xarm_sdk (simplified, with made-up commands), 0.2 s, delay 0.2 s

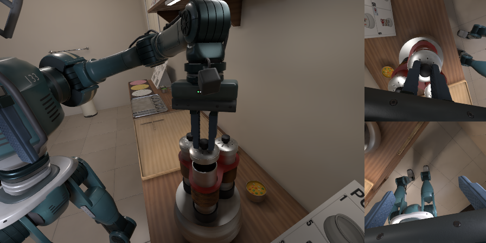R 369 -188 1244, 0 0 -100, 0 -100 0, 110. L 554 51 1160, 0 -13 -99, -100 -3 0, 19. Base. Camera 613 -223 1364, -31 82 -48, 95 31 -8
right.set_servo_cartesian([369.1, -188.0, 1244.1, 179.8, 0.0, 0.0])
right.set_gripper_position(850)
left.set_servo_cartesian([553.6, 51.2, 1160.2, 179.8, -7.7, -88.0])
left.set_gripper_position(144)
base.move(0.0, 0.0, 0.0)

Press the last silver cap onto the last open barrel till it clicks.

right.set_servo_cartesian([369.3, -187.9, 1244.1, 179.8, 0.1, 0.0])
left.set_servo_cartesian([553.7, 50.2, 1127.4, 179.8, -7.7, -88.0])
left.set_gripper_position(0)
